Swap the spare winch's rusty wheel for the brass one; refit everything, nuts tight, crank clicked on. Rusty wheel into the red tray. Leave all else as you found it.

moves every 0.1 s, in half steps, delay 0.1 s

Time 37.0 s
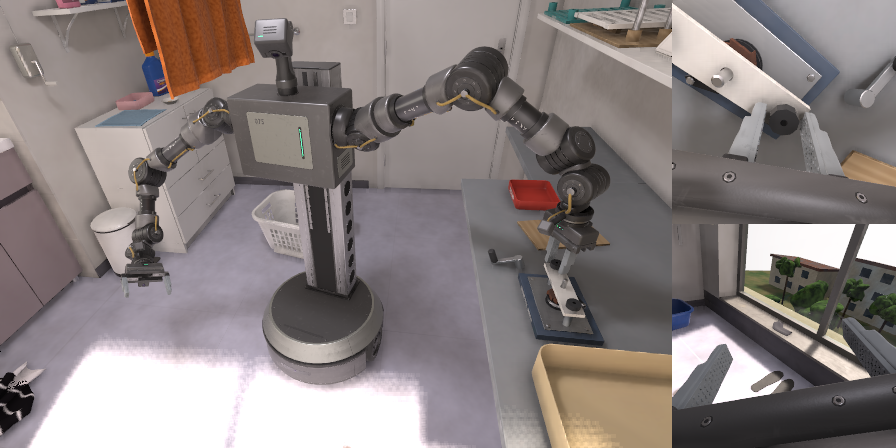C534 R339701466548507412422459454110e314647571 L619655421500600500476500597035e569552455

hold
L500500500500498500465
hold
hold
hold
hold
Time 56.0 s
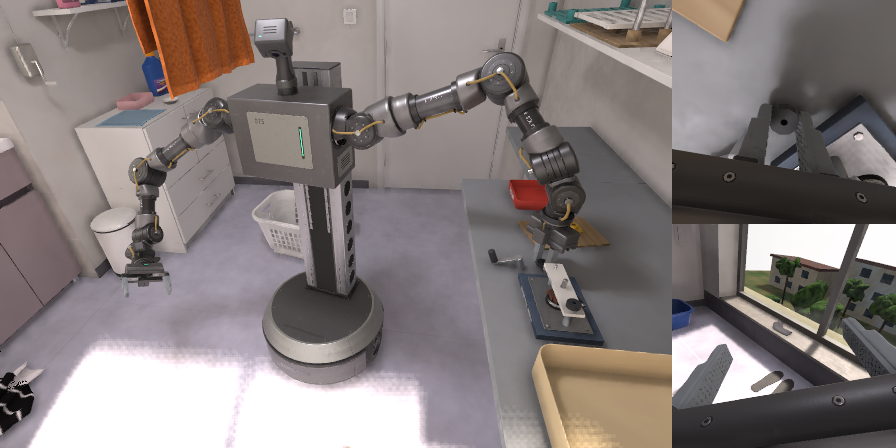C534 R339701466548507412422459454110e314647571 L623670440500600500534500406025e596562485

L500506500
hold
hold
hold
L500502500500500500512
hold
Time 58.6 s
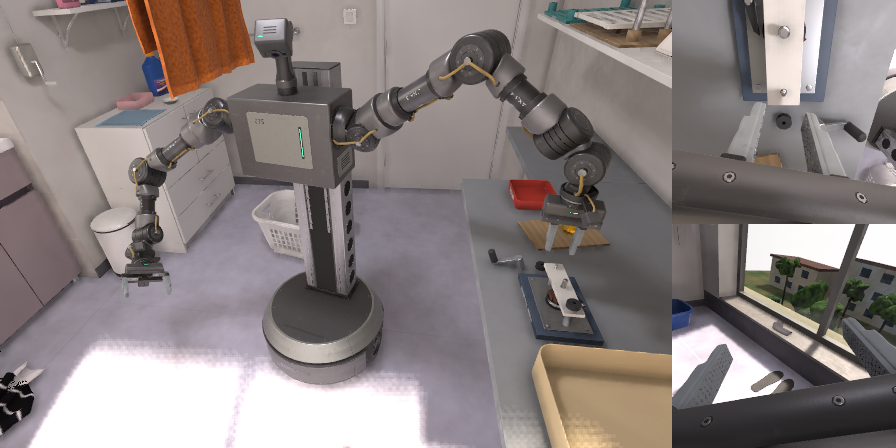C534 R339701466548507412422459454110e314647571 L619644422500600500413500549037e573544466

L489500441499614502500
L489500441499616502500
L491500445500614500500
L492500443500614500500
L490500442500614500500
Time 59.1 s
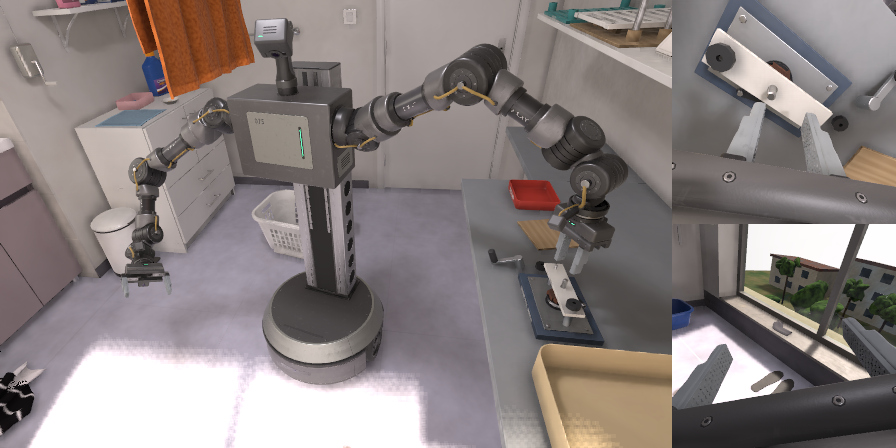C534 R339701466548507412422459454110e314647571 L617644409500600500487500599037e568550455

L489500441499614502500
L489502444499614502500
L490506447499614502500
L493514455500612500500
L493522462500608500500
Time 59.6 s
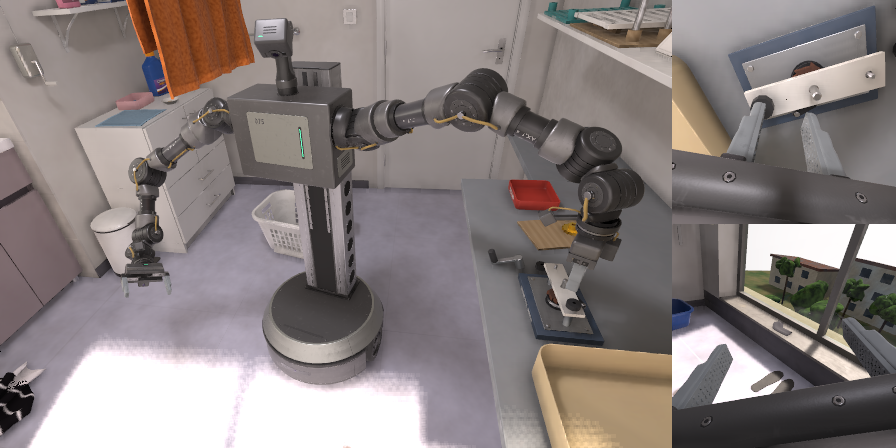C534 R339701466548507412422459454110e314647571 L614645395500600500572500569037e567561448

L495528472499594502500e523570487
L497528480499574502500e523562495
L500520491499548502500e517542498
L500510496498524499500e508518502
Le504506502
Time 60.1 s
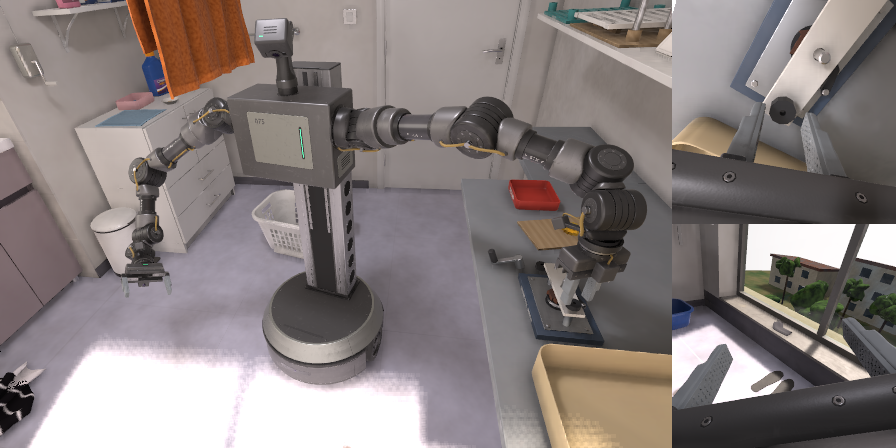C534 R340701466548507412422459454110e314647571 L613650390500600501599500513037e571575445

L499500502500500500500
hold
hold
L501510498
L498520499
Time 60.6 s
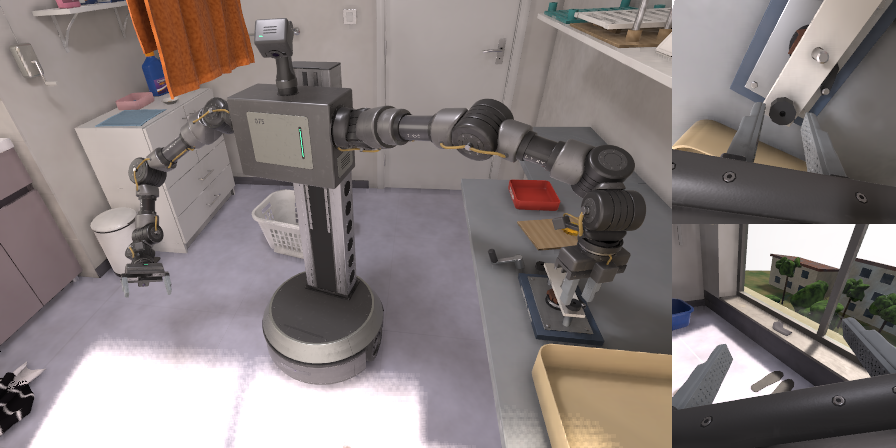C534 R340701466548507412422459454110e314647571 L613651390500600500599500512037e572577445

L498526499
L500524500
hold
hold
hold
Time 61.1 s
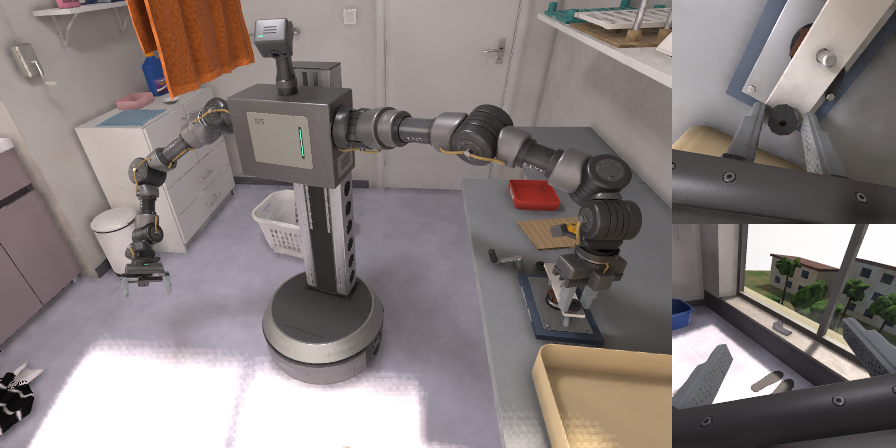C534 R339701466548507412422459454110e314647571 L613655390500600500599500512037e572579444

hold
hold
L500500500500500500463
hold
hold
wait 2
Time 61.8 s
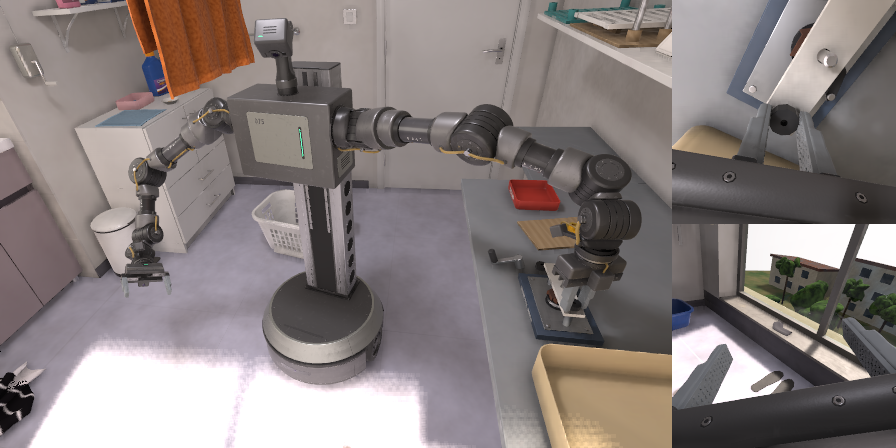C534 R339701466548507412422459454110e314647571 L613655390500600500599500512026e572579444

hold
L500500500500476500500
L500500500500434500500
L500500500500398500500
L500500500500382500500
L500500500500378500500
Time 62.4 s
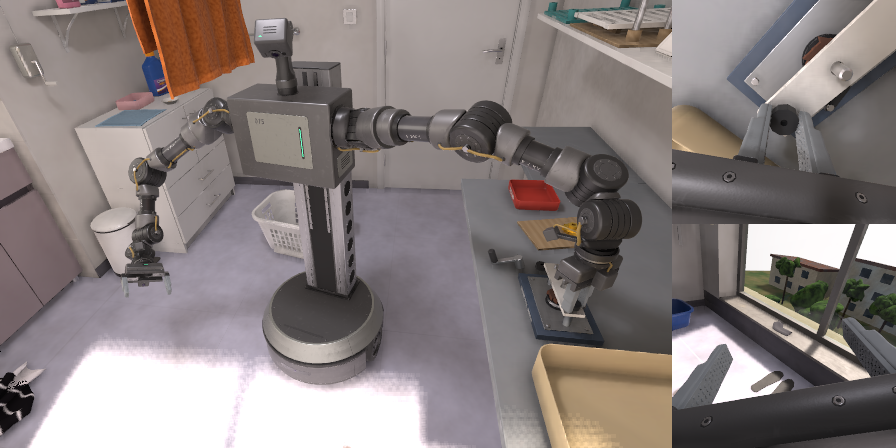C534 R339701466548507412422459454110e314647571 L613655390500600500589500545025e571576444

L502500501500378500500
L502500501500378500500
L502500501500378500500
L500500500500378500500
L500500500500378500500
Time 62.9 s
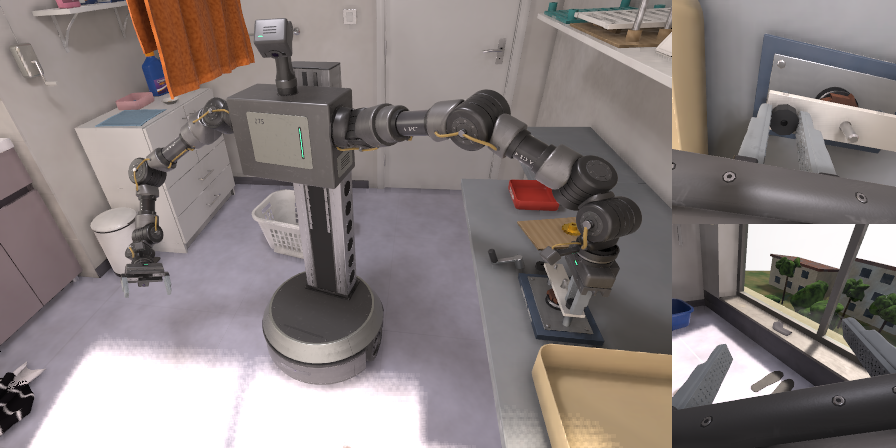C534 R339701466548507412422459454110e314647571 L613655390500600500511500599025e569571445

L500500500500380500500
L500500500500380500500
L500500500500380500500
L500500500502380501500
L500500500502380501500
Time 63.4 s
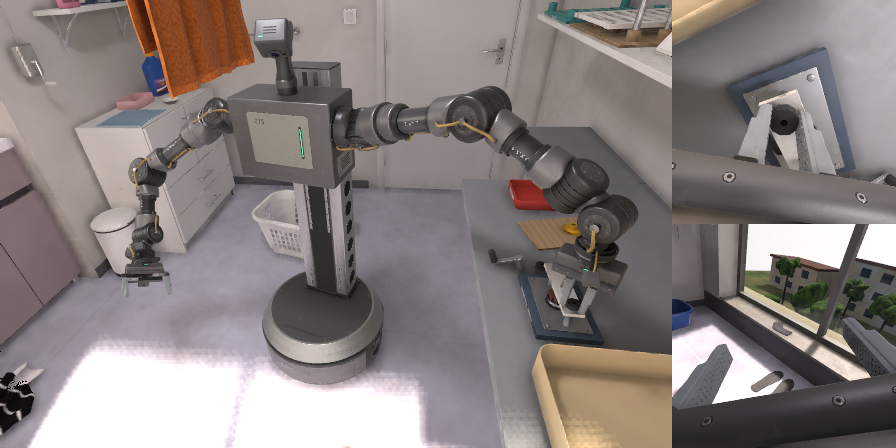C534 R339701466548507412422459454110e314647571 L613655390500600499423500564025e570568446

L500500500502380501500
L500500500500380500500
L500500500500380500500
L500500500500380500500
L500500500500378500500
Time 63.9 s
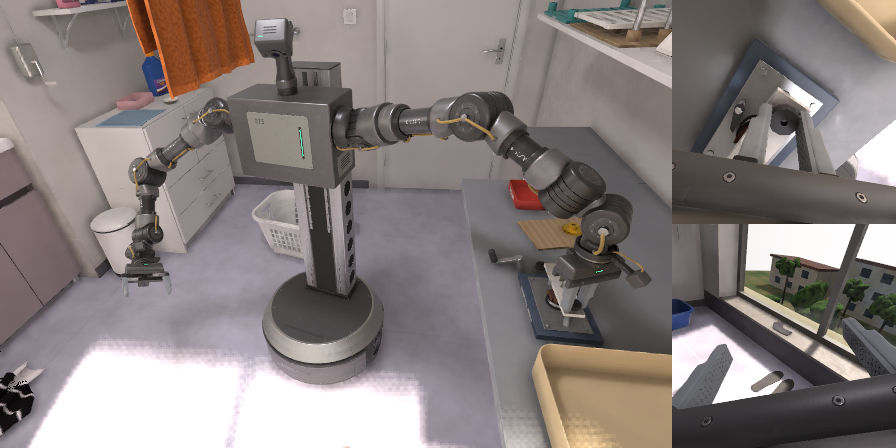C534 R339701466548507412422459454110e314647571 L613655390500600500404500471025e571570447

L500500500500380500500
L500500500500378500500e501532489
L500500500500378500500
L500500500500380500500
L500500500500380500500
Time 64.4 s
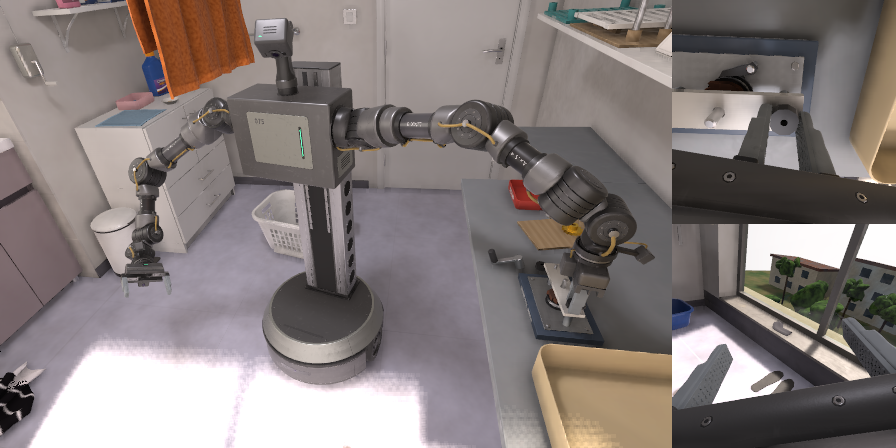C534 R339701466548507412422459454110e314647571 L613655390500600500472500404025e572575445

L502500501500378500500e498512495
L502500501500378500500e502502501
L502500501500378500500e504500502
L502500501500380500500e502500501
L500500500500380500500e502500501
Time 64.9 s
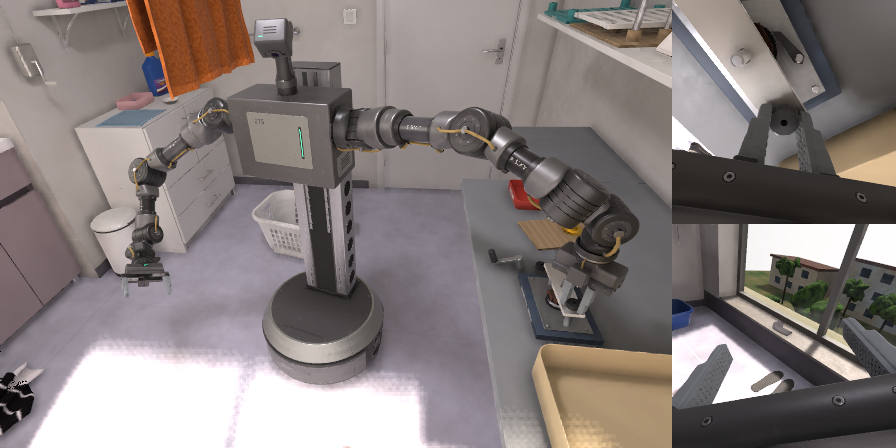C534 R339702466548507412422459454110e314647571 L613655390500600500565500424025e571578444

L500500500500380500500e502500501
L500500500500376500500e502500501
L500500500500378500500e502500501
L502500501500378500500e500502500
L502500501500402500500
